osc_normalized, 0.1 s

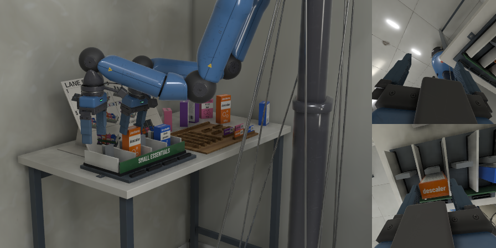R 478 56 128, 22 -10 -97, -40 -91 0, 67. L 495 328 175, 0 0 -100, 0 -100 0, 94. Base. Camera -195 1865 640, 25 -94 -25, -97 -26 0

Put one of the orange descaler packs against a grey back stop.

[0.000, 0.000, 0.000, 0.000, 0.000, 0.000, -0.52, 0.000, 0.000, 0.000, 0.000, 0.000, 0.000, -1.00, 0.000, 0.000, 0.000]
